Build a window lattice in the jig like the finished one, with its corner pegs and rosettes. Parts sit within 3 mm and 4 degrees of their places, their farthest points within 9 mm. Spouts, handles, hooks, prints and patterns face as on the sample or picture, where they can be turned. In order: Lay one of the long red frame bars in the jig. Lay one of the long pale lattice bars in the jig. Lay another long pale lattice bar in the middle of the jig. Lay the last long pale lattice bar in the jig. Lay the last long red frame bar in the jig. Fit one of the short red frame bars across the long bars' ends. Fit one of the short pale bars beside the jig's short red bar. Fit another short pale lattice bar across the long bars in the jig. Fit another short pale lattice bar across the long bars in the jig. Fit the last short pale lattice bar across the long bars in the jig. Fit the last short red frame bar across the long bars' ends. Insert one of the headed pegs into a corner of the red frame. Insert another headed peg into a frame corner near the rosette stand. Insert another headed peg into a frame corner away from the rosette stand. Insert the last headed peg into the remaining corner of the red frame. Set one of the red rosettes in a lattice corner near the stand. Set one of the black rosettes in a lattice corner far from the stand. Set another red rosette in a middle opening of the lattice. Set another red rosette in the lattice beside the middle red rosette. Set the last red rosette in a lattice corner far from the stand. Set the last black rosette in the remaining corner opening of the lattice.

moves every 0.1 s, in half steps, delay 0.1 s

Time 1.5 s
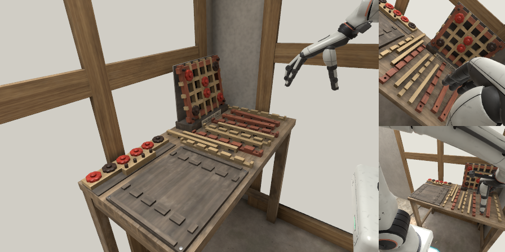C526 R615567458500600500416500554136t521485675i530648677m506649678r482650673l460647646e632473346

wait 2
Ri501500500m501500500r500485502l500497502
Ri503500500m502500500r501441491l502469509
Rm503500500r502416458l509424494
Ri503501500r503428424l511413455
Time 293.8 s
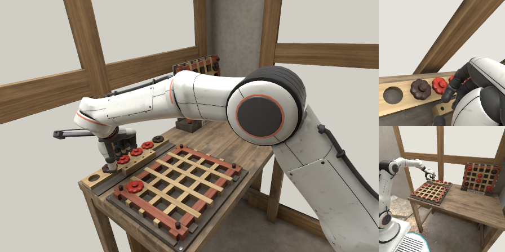C526 R423617411498600504489496599015t524541654i525593657m509562605r486556592l470554582e521540328

R457512541
R476524523
R491516511
hold
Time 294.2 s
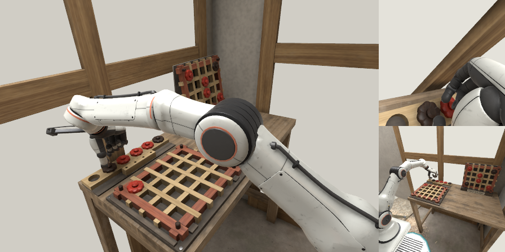C526 R415621419499600504489496599015t524541654i525593657m509562605r486557593l469555584e514550332

hold
hold
R502514497502498501500
R502528497503498502500
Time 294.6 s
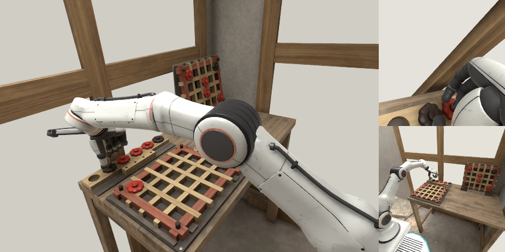C526 R415622419498600505488495599015t524541654i525593657m509562605r486557593l469555584e515549332

R502530497
R503520499
R502510501
hold
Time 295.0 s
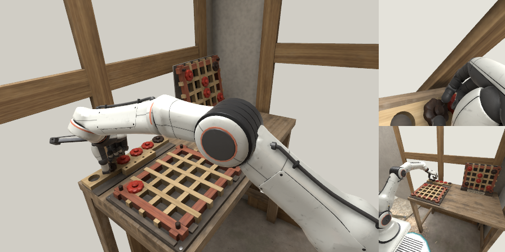C526 R415627419498600506488493599015t524541654i525593657m509562605r486557594l469555584e515549332

R503500499
Rt500502501i500497500
Rt500504501i500495500
hold
Rt501503500i501495500
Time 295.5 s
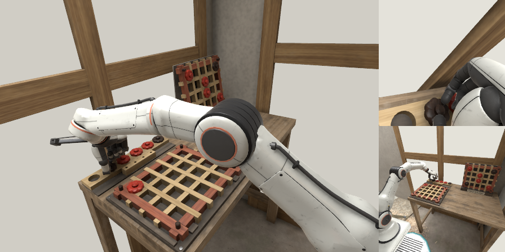C526 R415627419498600506488494599009t524544655i525588657m509562605r486557594l469555584e515549332

Rt501502500i501495500
Rt500502500i500495500
Rt500502500i500495500
Rt500503500i500500499
Rt500500499i500498499
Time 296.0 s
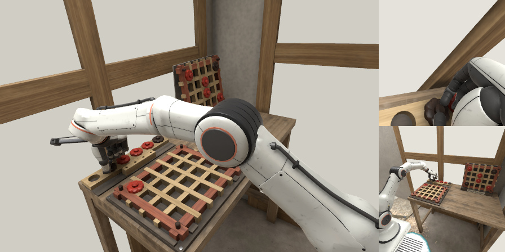C526 R415627419498600506488494599005t525547654i525584657m509562605r486557593l469555584e515549332

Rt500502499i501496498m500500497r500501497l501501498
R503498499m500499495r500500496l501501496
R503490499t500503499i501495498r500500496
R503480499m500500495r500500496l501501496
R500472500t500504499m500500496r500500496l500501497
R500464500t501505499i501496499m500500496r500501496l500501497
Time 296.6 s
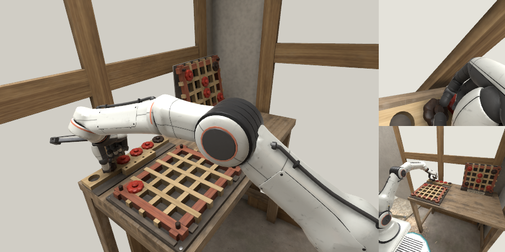C526 R415624419498600506488494599004t524546654i526582656m509561599r486557588l470557579e515548332

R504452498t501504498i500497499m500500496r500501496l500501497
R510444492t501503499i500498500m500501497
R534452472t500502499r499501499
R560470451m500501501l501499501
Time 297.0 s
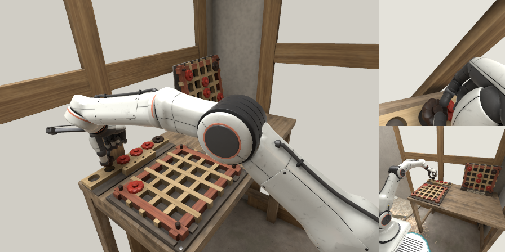C526 R417614418498600507488493599003t525547654i525582657m509562594r486558584l469558576e519543329

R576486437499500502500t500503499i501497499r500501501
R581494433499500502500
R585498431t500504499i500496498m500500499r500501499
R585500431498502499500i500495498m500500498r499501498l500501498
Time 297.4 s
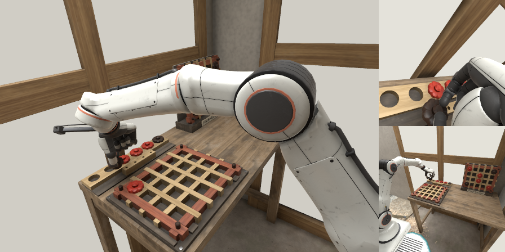C526 R435612402495600507488493599004t525548654i526582657m509563595r486559585l470557577e536526318

R585500431498502499500t501505498m500501497r499501497
R585498431m500501496r500501497l500501497
R583498430497500501500t501506498i501494497r500501497l500501497
R584498432m500500497r500501497
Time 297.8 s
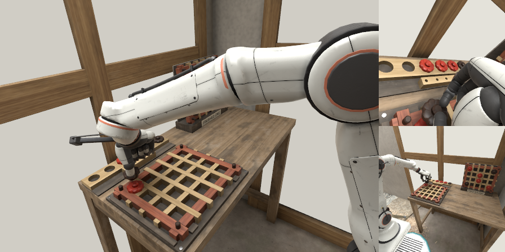C526 R451612388494600507488492599004t525548655i525582658m509564591r486560582l469558574e554517307

R584500432i501493497
R582500431498502499500
R583498430
R582498431497500501500
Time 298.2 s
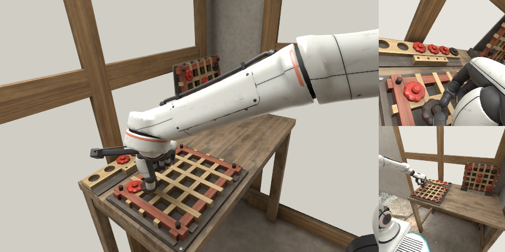C526 R471612370493599507489492599004t525548655i525582658m509563589r486560580l469559572e574514297

R576502437
R568508446
R542520465
R520528484
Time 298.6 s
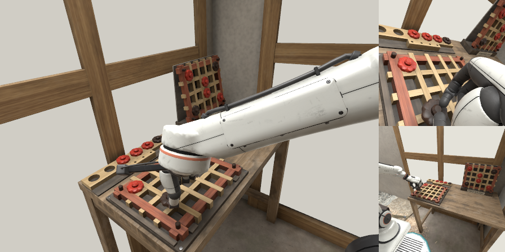C526 R484614359491599507489492599004t525548655i525582658m509563589r486560580l469559572e590515292

R505520496
Ri501494497m500501500r500501499
Rt500504498i501496498m500500501r500500501l501500501
Rm500499503r500499503l501499502
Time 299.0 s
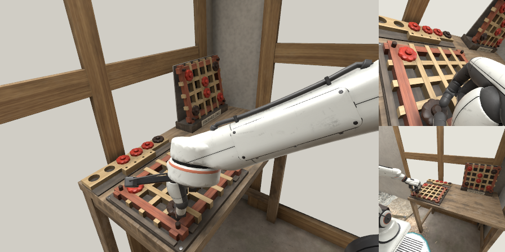C526 R485617358492600506489493599004t525548655i525582658m509564589r486561579l469559572e589515292

Rm500499505r500499504l501499503
Rm500499505r500499504l501499503
R499500502l501499503
hold
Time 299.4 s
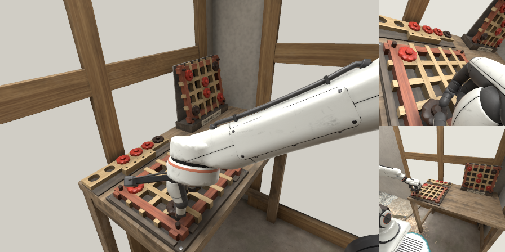C526 R485617358493600506489493599003t525548655i526582658m509562594r486559584l469558576e588515292

R499500502
hold
hold
hold
R504502500498500506500
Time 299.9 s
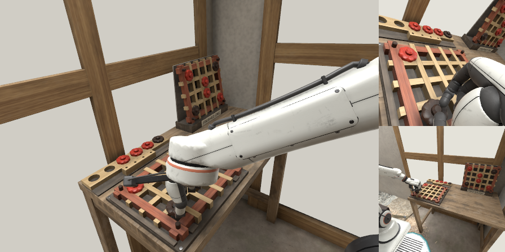C526 R485617358493600506489493599003t525548655i526582658m509562595r486559585l470557577e588514292

R508506503498498511500
R508508503
R504508500m500500501
R500508500
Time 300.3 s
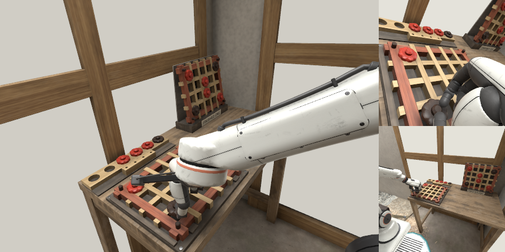C526 R485618358488599505488494599003t525548655i526582658m509562595r486559585l470557577e591515291

R500508500
R500508500
R502508501
R502506501i500497498
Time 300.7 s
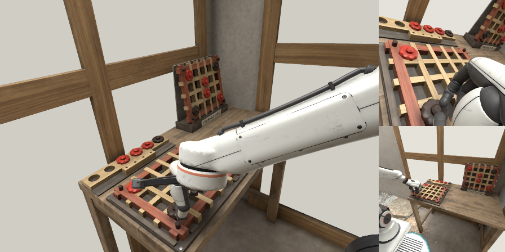C526 R485620358488599505489494599003t525548655i526582658m509562596r486559585l470557577e590515292

R500506500
Ri501496498
Rm500500499r500500499l500500499
R502502501t501504499i501495498m500501497r500500498l500501498
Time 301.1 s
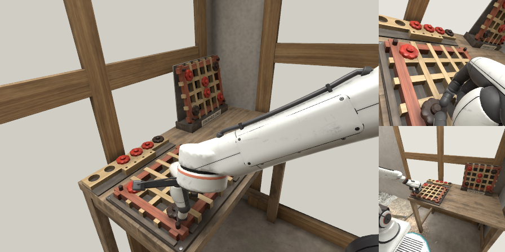C526 R485621358488599505489494599003t525548654i526582657m509562596r486559585l470557577e589515292

Rt501505498i501494497m500501496r499501497l500501497
R500502500500498500500t501506498m500501496r499501497
R502502501500486500500m500501497r500501497l500501498
R502504504500476500500m500501498r500501497
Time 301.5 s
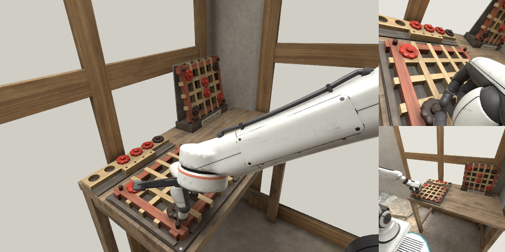C526 R485621359488599504484494599003t525548654i526582657m509564591r486560581l469558574e590515291

R503506502500484500500m500500498l500501498
R502508501500494500500
R500510500
R500512500
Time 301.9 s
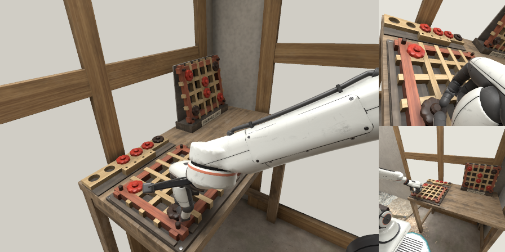C526 R486622359488599503476494597003t525548655i526582657m510564589r486561579l468559572e592515290

R500512500
R500512500
R500510500
hold
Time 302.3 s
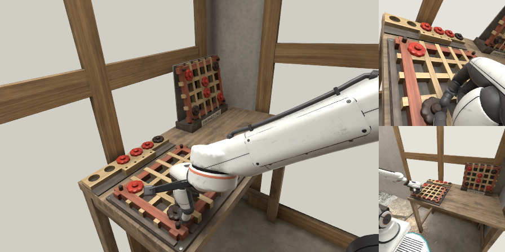C526 R486623359487599503476494597003t525548654i526582657m510564589r486561579l468559572e591515290

hold
R499514502
R499516502
R500520500
R500522500
R501524503
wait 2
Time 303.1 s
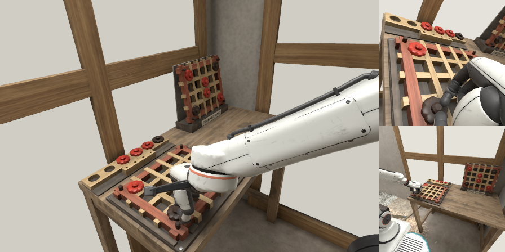C526 R486624359487599503476494597004t525548653i526582656m510564589r486561579l468559572e591515290

R500508500t500503500i500497499
R500498500t500500501i500499500
R500492500t500499500i500501500
R499488502t500498499i500502499
